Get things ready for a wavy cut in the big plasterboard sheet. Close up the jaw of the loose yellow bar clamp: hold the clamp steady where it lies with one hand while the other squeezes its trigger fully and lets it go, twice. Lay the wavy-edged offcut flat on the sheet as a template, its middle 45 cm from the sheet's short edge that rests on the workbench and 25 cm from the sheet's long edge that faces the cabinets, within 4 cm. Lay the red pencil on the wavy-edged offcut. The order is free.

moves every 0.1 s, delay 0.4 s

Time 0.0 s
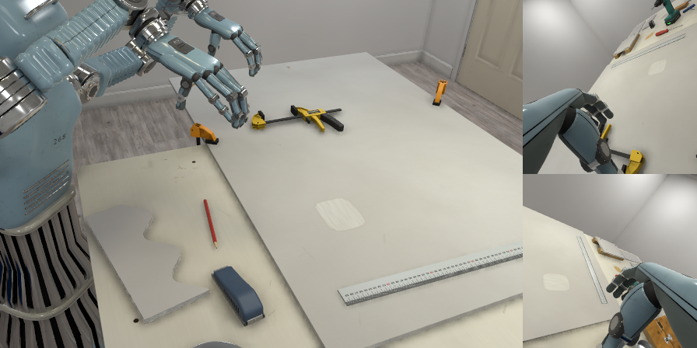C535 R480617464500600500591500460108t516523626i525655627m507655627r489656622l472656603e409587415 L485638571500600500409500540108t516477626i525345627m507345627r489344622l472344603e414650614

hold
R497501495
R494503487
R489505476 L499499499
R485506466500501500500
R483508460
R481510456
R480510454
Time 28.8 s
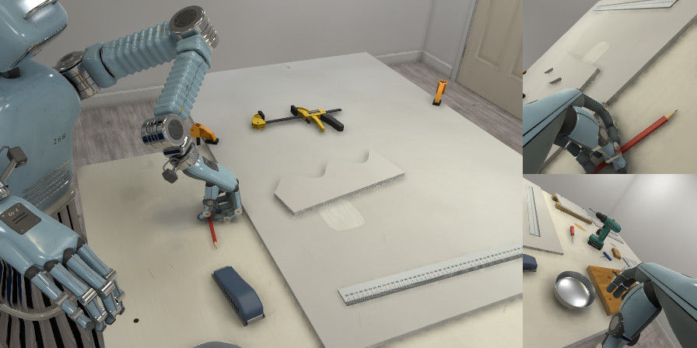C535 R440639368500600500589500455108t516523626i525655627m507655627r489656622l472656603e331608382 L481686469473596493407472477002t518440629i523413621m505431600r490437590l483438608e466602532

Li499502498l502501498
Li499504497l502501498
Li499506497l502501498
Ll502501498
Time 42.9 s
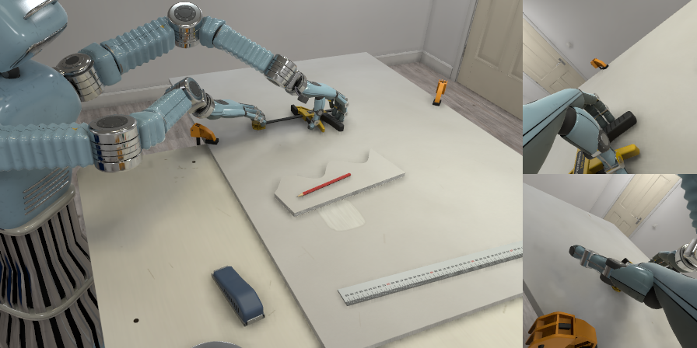C535 R486683554502600501572498570088t609589568i527685610m505702609r485684611l464668590e435631454 L555680573500600500414500448088t516464627i524359627m506359627r489358623l472356606e454615583

Rm503493507 Lt500496500i500505500m500505500r500504500l500505500
Ri501500502
Ri501500501m503494507 Lt500495500i500505500m500505500r500504500l500505500
Ri500501500m502495506 Lt500495500i500505500m500505500r500504500l500505500
Ri499501499m501496506 Lt500495500i500505500m500505500r500504500l500505500
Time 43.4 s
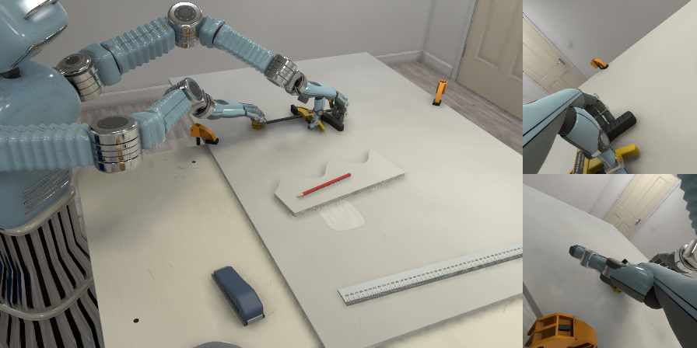C535 R486682554502600502572497569086t609589568i527684611m506700611r485684611l464668590e435631454 L555681573500600500415500448084t516462627i524361627m506361627r489360623l473359606e454615583

Ri498501498 Lt500495500i500505500m500505500r500505500l500505500
Ri497501498m500496505 Lt500495500i500505500m500505500r500505500l500505500
Ri497501497m499495504 Lt500495500i500505500m500505500r500505500l500505500
Ri500499500m498497502 L500500500t500499500i501505500m500505500r500505500l500505500
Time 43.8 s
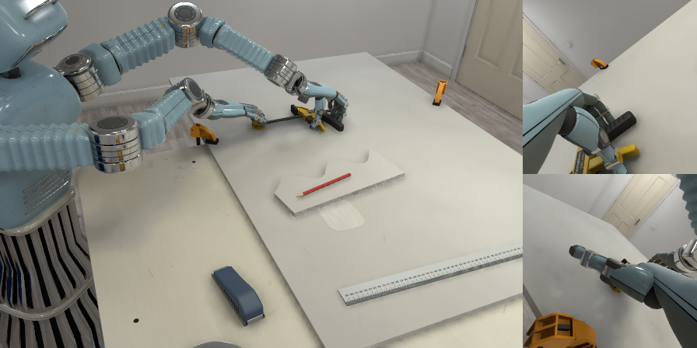C535 R486682554503600502572497569087t609589568i528685611m506701611r485684611l464668590e435631454 L555680573500600500415500448072t516455628i524367627m506367627r489364623l473365606e454615583

Rm498499499 Lt500496500i500503500m500501500r500506500
R499504499i502499502 Lt500488501i500508501m500504500r500505500
Rm499498500 Lt500480499i499513500m500506499
Ri502498504m500496503 Lt500480499i499514500m500507499r500503500
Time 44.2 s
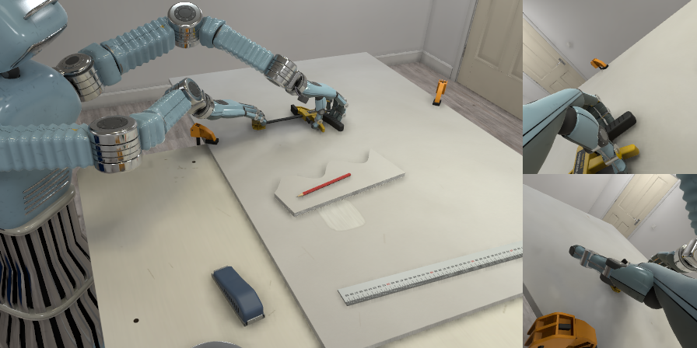C535 R486682554503600502572497569088t609589568i525686609m505701611r485684611l464668590e435631454 L555680573500600500415500448063t516451628i525371627m506371627r489371623l472371606e454615583

Ri501497504m501495505 Lt500483498i499516499m500509499r500504500l500503500
Ri501496505m502494508 Lt500482497i499522498m500516499l500508500
Ri500495504m502496506 Lt500481496i499522498m500516499r500503500l500513500
Ri498496502m502496506 Lt500482496i499520498m500514499r500503500l500512500
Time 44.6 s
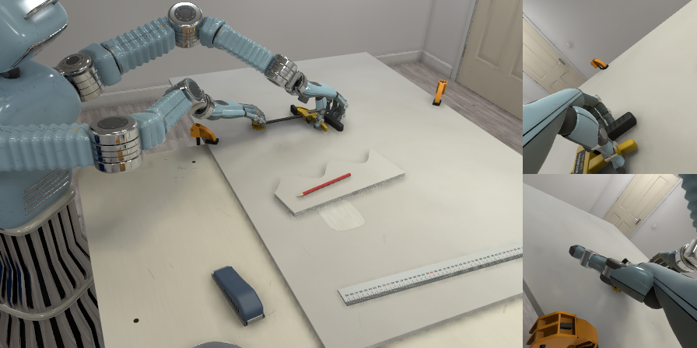C535 R486683554502600502572498570088t609589568i528686610m505701608r485684611l464668590e435631454 L555681573500600500415500448045t517437628i524376627m506376627r489375623l472373606e454615583

Ri497500498m501497505 Lt500482495i499519497m500513498r500503500
Ri495501497m500497505 Lm500512498r500503500
Ri494502496m499497504 Lr500503500
Ri496502497m498496503 Lr500503500
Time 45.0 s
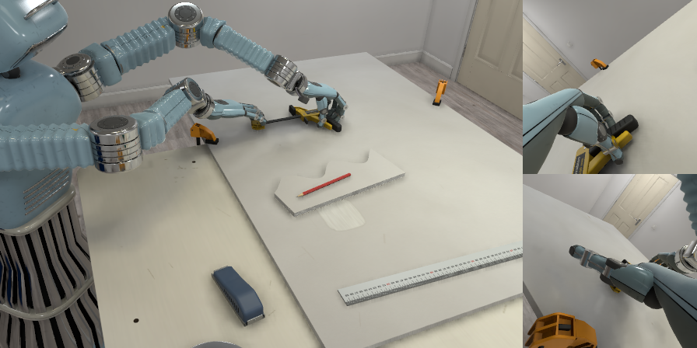C535 R486682554502600502572497570086t609589568i529683612m506700611r485684611l464668590e435631454 L555681572501600500415501448034t517433627i525383627m506382627r489379623l472385606e455615583

Ri500501500m497498501 Lt500488498i499512499m500508499r500502500
Ri503500502m497500498 L497499500t500497500i500503500m500502500r500499500
Ri504499503 L495499499t500501500i500499500m500499500r500497500l500498500
Ri504498503m497498500 L495499499t500503501i500497500m500497500r500495500l500496500
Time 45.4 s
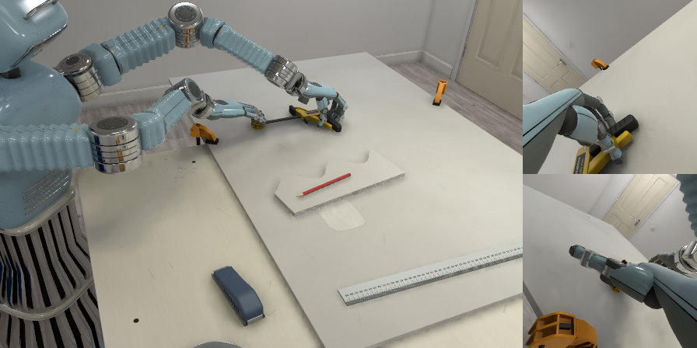C535 R486682554503600502572497570088t609589568i523686608m506701611r485684611l464668590e435631454 L555681572501600500415501448034t517433626i525383627m506382627r489382623l472388606e455615583

Ri505496504m498496502 L496499500t499508501i500495500m500495500r500493500l500490500
Ri504494506m500495505 L497500500t499521501i499483500m500485500r500489500l500477500
Ri502493506m501494508 L498500500t499525499i499479498m499481499r500478499l501480500
Ri500493506m502496507 Lt499524498i499482498m500481498r500486499
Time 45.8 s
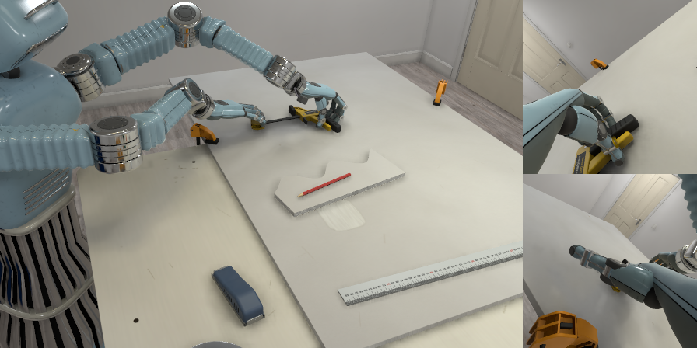C535 R485683554502600502572497570089t609589568i527687609m504702608r485684611l464668590e435631454 L554680572501600500415501448042t518437627i526378628m507378628r489378623l472386606e454615583

Ri497494504m503496506 Lt499513498i500498499m500496499r500496499l500495500
Ri495496502m503496506 Lt500499500i500505501m500504500l500495500
Ri492498501 Lt500493501i500506501
Ri491500499m503495505 Lt500493501
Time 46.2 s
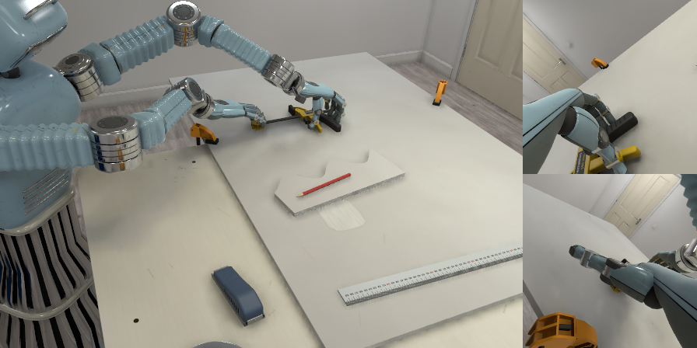C535 R486682554502600502572497570087t609589568i530683612m505701610r485684611l464668590e435631454 L553680572500600500415500448088t517463627i525357627m506358627r489358622l473364607e453614584

Ri491502498m503495504
Ri495503497m503498500 Li500501500
Ri502502499m502499498
Ri510501501m500499499
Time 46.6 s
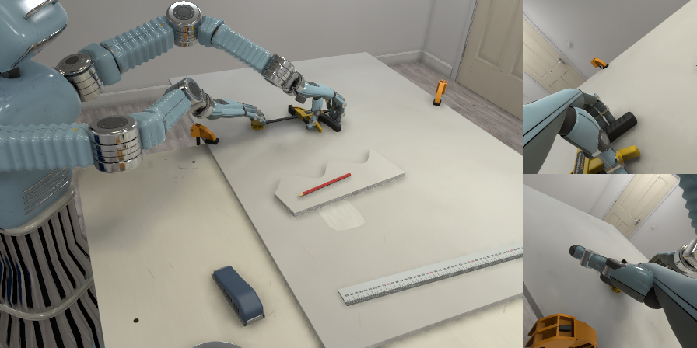C535 R486682554503600502572497569087t609589568i523683611m506701612r485684611l464668590e435631454 L553680572500600500415500448082t516461627i525362627m506362627r489362622l473359607e453614584

Ri510499503m498497502
Ri510496505m496495505 L500500500
Ri508492507m495494508
Ri503492506m495496507
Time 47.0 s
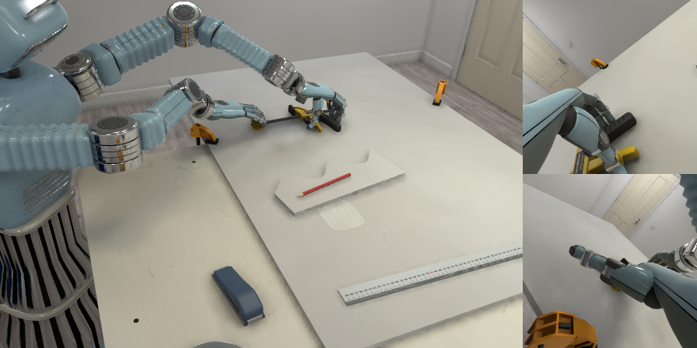C535 R486683553502600502572498569089t609589568i523687608m508702608r485684611l464668590e435631454 L553680572500600500414500448081t516460627i525363627m506362627r489362622l473359607e454614584

Ri498495503 Lt500498500i500503500m500503500r500503500l500502500
Ri491498501m498495507 Lt500495500i500505500m500505500r500506500l500504500
Ri490500499m501494506 L500500500i500505500m500505500l500504500
Ri490502497m504494505 Lt500495500i500505500m500505500r500506500l500504500
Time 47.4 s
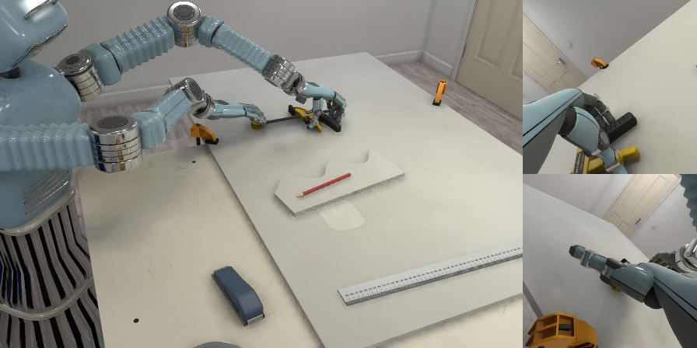C535 R486682554502600502572497570087t609589568i534684612m504701610r485684611l464668590e435631454 L553680572500600500415500448081t516460627i525363627m506362627r489362622l473359607e454614584

Ri491503496m507497501 Lt500495500i500505500m500505500r500506500l500504500
Ri495504496m509499499 Lt499500500i500505500m500505500r500505500l500504499
Ri502503499m508498500 Lt500501500i500505500m500505500r500505500l500504499
Ri510500502m505496502 Li500501500m500505500r500505500l500504500
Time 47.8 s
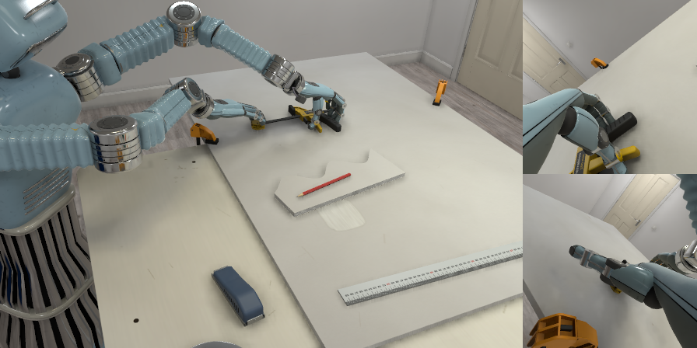C535 R486682554503600502572497570087t609589568i523684610m504701611r485684611l464668590e435631454 L553680572500600500415500448068t516453628i525369627m506369627r489369622l473364607e453614584

Ri510496505m501494505 Li500499500m500501500r500505500l500505500
Ri509492508m496493508 Lt500494500i500503500m500501500r500501500l500506500
Ri508489510m491494508 L500500500t501485501i500509500m500503500r500502500
Ri503489509m489496507 Lt501478500i499515500m500506500r500503500
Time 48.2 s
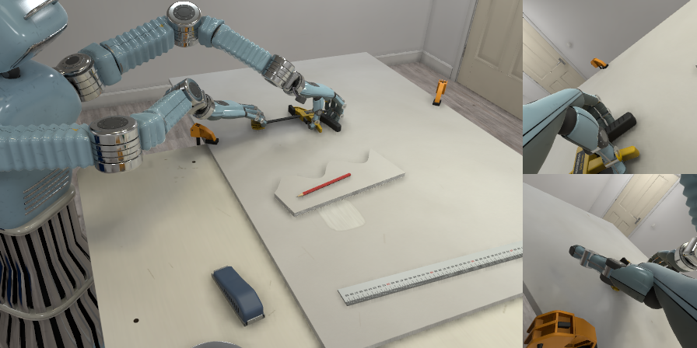C535 R486683553502600501573498569089t609589568i526688608m510702608r485684611l464668590e435631454 L553680572500600500414500448065t516454628i525373627m506374627r489375622l473370606e454614584

Ri498494504m490496506 Lm500507500r500504500
Ri493498500m493496505 Lt500483498i499516499m500510499r500505500l500504500
Ri490501497m499496503 L499499500t500479496i499524497m500518498l500509500
Ri490504495m506497502 Lt499480496m500517498r500504500l500514500
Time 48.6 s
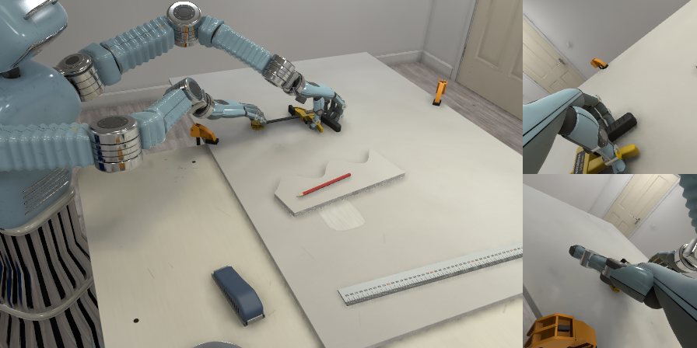C535 R486682554502600502572497569086t609589568i533682614m502701612r485684611l464668590e435631454 L553680572500600500415500448049t517442629i525377627m506376627r489377622l473375606e454614584

Ri491506494m511500499 Lt499482496i499521497m500515498r500504500l500512500
Ri495505496m511499499
Ri503502500m511498499 Lr500503500
Ri510498504m507496502 Lt500480496r500503500
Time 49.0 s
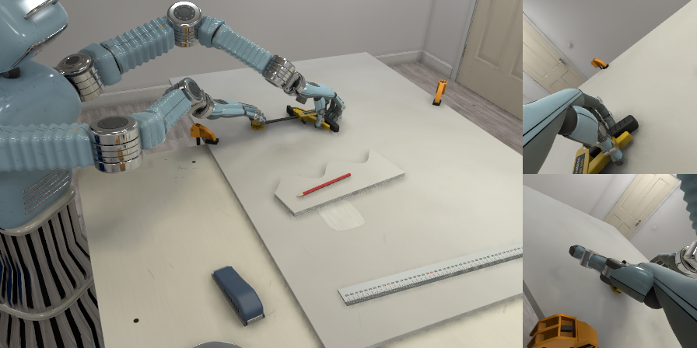C535 R485682554503600502571497570087t609589568i524683610m500701611r485684611l464668590e435631454 L554681572501600500415501448034t517435627i525384627m506384627r489381622l473384606e454615584

Ri510494507m501494506
Ri509490510m493493509
Ri508488510m489496507 L500499501
Rm489496506
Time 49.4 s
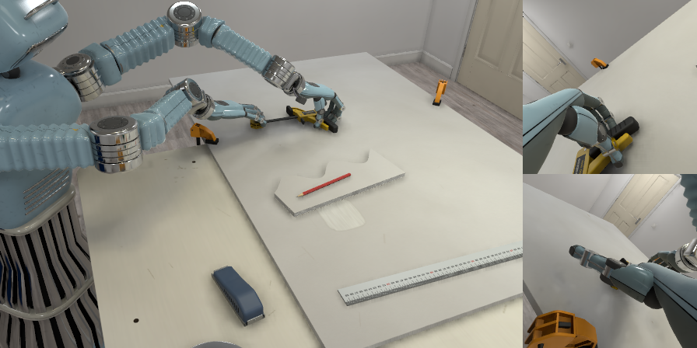C535 R486683553502600501572498569090t609589568i525689607m513702607r485684611l464668590e435631454 L553681572501600500415501448034t516436627i525386628m507385628r489384622l473391606e454615584

Ri502493505m489496505
Ri496496503m491497504
Ri492498500m496498502
Ri490499499m504498500 L499499500t500486498i499511498m500508499
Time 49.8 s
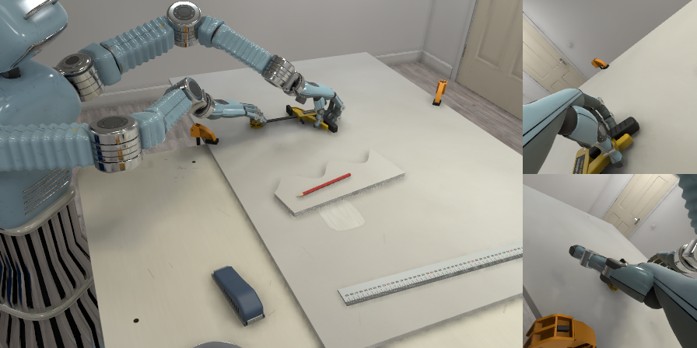C535 R486682554502600502572497569086t609589568i532683612m504700612r485684611l464668590e435631454 L553680572501600500415501448034t516436627i525386628m507386628r489385622l473391606e454614584

Ri490500499m511501498 L498499500t500497500i500503500m500502500r500501500
Ri492501499m511501497 L496499499t500502500i500499500m500499500r500498500l500498500
Ri498501501m511499500 L495499499t500503500i500497500m500497500r500496500l500496500
Ri505499503m510496502 L495499499t500506501i500492500m500493500r500493500l500491500
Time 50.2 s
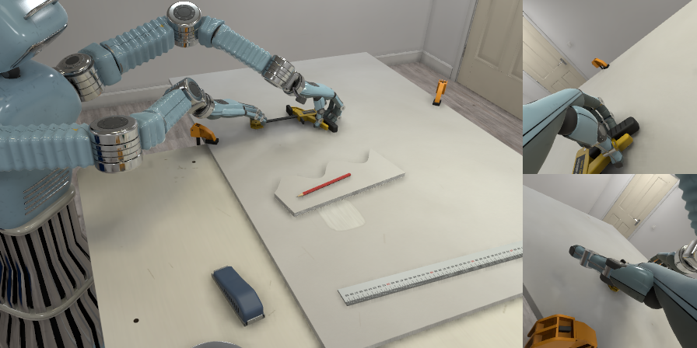C535 R486682554502600502572497570087t609589568i526684610m498701611r485684611l464668590e435631454 L553680572501600501415501448034t516437627i525386628m507385628r489385622l473391606e454615584

Ri510497505m506494505 Lt499518500i499481499m500485500r500489500l500473500
Ri510494506m499493508 Lt500524499i499475498m499480500r500477499l500473501
Ri509492507m490495508 Lt500524497m499479498r500478499
Ri508494504m489496506 Lt501518497i500494500m500491499r500488500
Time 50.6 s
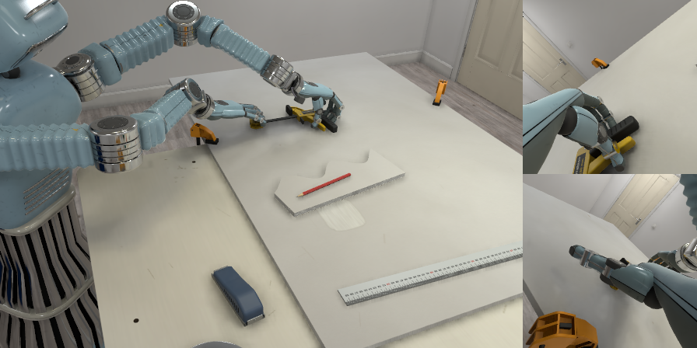C535 R486683554502600502572498569089t609589568i521687609m511702608r485684611l464668590e435631454 L552680572501600500415501448048t516444628i526379628m507379628r489379622l473387606e453614585

Ri505496502m489497505 Lt500501500i500502501m500499499r500499500l500496499
Ri501499500m489497504 Lt500493501i500504501
Ri494500499m490498502 Lt500490501m500502500r500502500
Ri490501498m494497502
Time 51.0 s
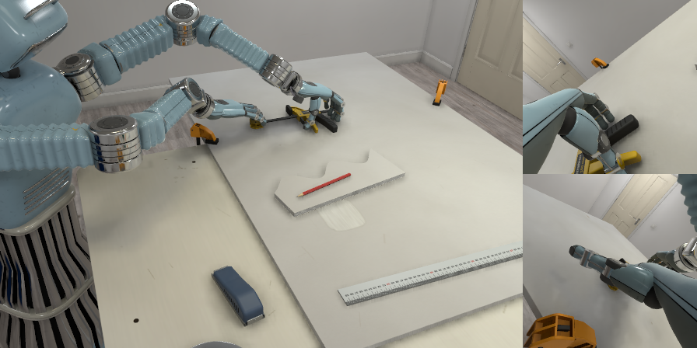C535 R486682554502600502572497569086t609589568i532684612m506700612r485684611l464668590e435631454 L552680572500600500415500448099t516472625i525357627m506357627r489356622l472360607e453614585

Ri490502497m500499499
Ri490502498m509500499
Ri493501500m511499499 Lt500501500
Ri498497505m511496502
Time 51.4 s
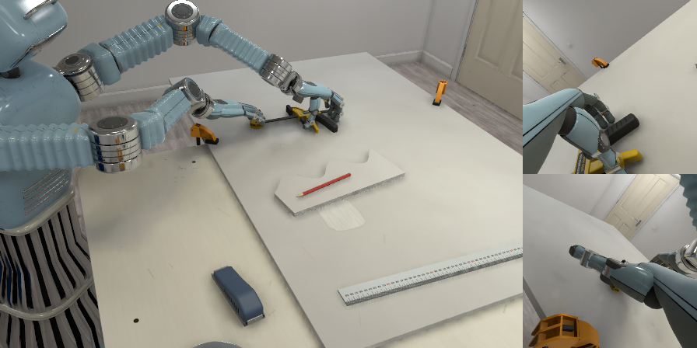C535 R485683554502600502571497570087t609589568i528684610m498702610r485684611l464668590e435631454 L551680572500600500415500448086t516462627i525359628m506360627r489359622l472357606e452614585

Ri506496506m511493505 L500500500
Ri509494507m507492508
Ri509492508m501495507 L500500500
R498504500i509492507m492497507 L500500500
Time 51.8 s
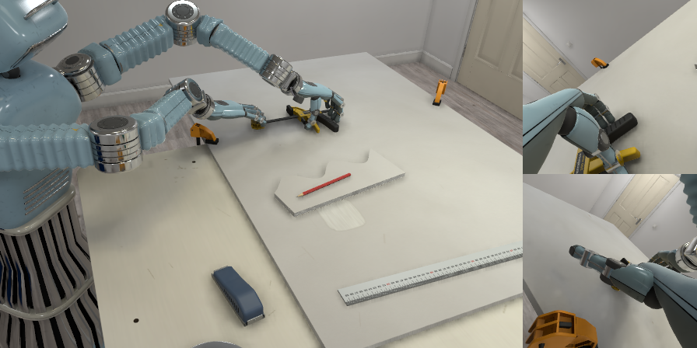C535 R486683553502600501572498569089t609589568i520687608m508703607r485684611l464668590e435631454 L552680572500600500414500448086t516462627i525359628m506360627r489359622l472357606e453614585

Ri509494504m489496507
R498506500i507498500m489498505
R499506499i502502497m489498502 L500501501
Ri493505494m490498500 L501502499
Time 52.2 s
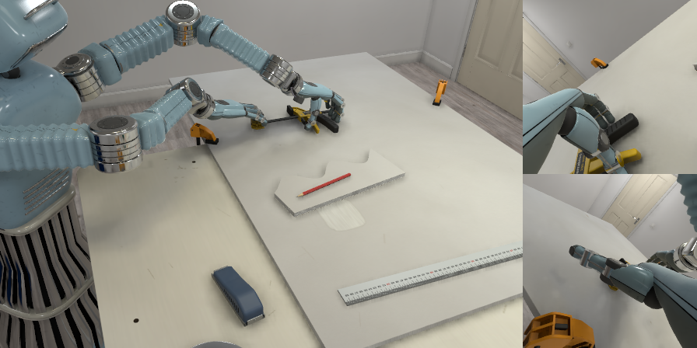C535 R486682553502600502572497569086t609589568i528684612m512700612r485684611l464668590e435631454 L552680571500600500414500448086t516462627i525359628m506360627r489359622l472357606e453614585

Ri492503497m493502495 L501501499
Ri495501500m498503494
Ri498499501m506502496
R500502499i499498503m511498501r500498501
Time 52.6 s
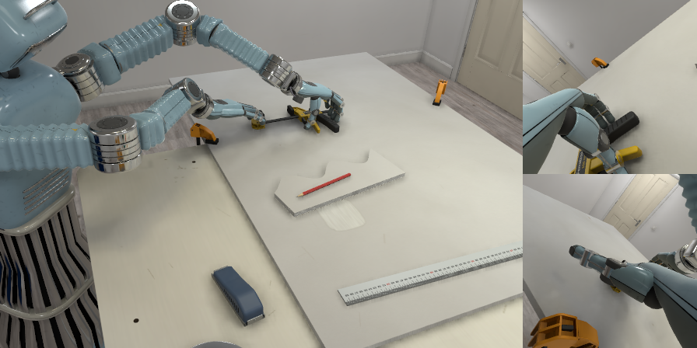C535 R485682554503600502571497570088t609589568i532684610m501702611r485684611l464668590e435631454 L552681572500600500415500448086t516462627i525359628m506360627r489359622l472357606e453614585

R500497499i498496504m510496504r500497502 L500495500
R500491499i498495506m503496505r499496503 L500489500
R500482498i497494506m499496506 L499480500500501500500
R500474495499501501500i498497503m497499503r500501500 L497472499
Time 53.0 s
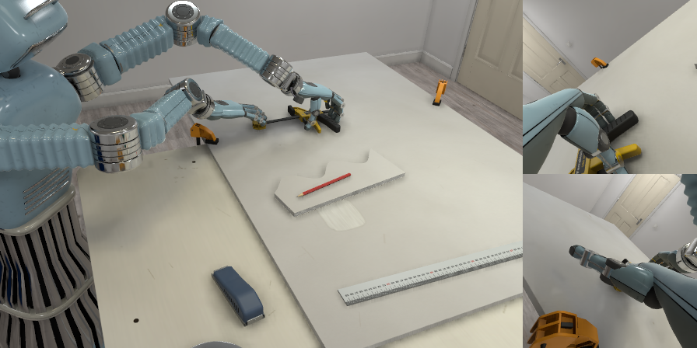C535 R485683554502600501571498570090t609589568i528686609m504704606r485685610l464668590e435631454 L552680572500600500415500448086t516462627i525359628m506360627r489359622l472357606e453614585

R500471487500504501500i501502498m498500501r500502499 L493464498500503501500
R500471477500506500500i502504496m499501499 L490459496500506501500
R500472467500509500500r500501499 L486456494500508500500
R500472460499511501500i501502498 L483455493500509500500
